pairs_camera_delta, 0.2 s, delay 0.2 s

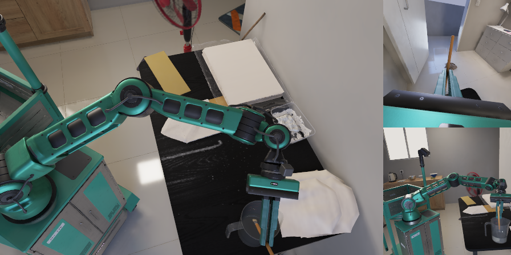R 197 298 765, -12 99 -5, -99 -11 8, 8. Camera 1027, 0 -55 -84

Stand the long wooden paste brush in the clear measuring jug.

position x=+0 y=+12 z=+25 rotation rx=+0.2 ry=+0.0 rz=+0.0 grip=-7
